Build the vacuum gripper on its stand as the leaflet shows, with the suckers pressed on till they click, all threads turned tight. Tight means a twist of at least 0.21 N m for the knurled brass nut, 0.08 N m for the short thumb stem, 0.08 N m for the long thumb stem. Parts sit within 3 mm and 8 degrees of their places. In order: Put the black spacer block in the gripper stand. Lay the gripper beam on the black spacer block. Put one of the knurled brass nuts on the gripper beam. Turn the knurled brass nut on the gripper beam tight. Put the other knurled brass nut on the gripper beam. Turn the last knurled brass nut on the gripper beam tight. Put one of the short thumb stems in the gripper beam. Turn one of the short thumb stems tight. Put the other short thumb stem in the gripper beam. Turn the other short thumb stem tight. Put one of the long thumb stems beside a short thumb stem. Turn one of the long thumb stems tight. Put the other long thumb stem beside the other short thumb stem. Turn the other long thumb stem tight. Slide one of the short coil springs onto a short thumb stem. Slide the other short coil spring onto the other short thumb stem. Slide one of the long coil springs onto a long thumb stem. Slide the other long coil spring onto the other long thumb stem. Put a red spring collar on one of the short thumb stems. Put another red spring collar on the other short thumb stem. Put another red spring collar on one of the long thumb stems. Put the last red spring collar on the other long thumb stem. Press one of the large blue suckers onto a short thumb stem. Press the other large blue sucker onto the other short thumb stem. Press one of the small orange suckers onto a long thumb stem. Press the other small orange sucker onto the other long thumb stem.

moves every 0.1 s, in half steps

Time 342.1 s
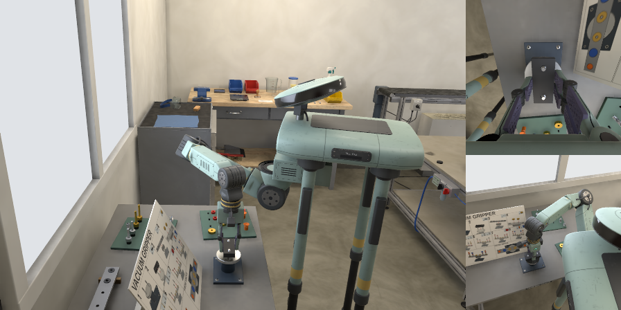C521 R501688530500600500400500497037e462634611

R500532500
R501518502
hold
hold
hold
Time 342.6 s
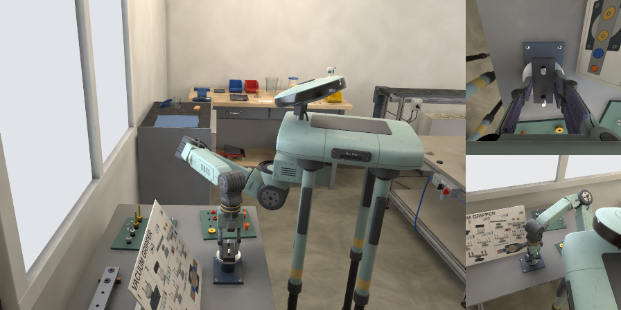C521 R501691530500600500400500496037e461636611

R500500500500500500513
hold
hold
hold
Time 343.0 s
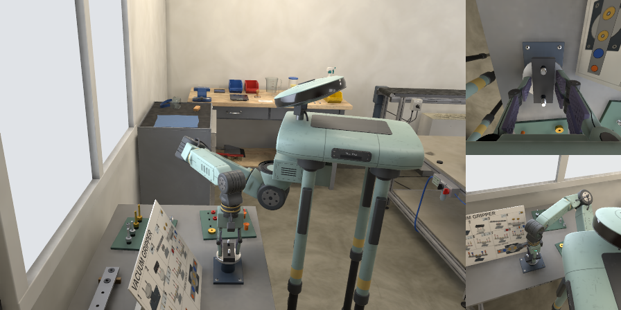C521 R501691530500600500400500497049e461636611

hold
hold
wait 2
R499488498
R499472498500500500511
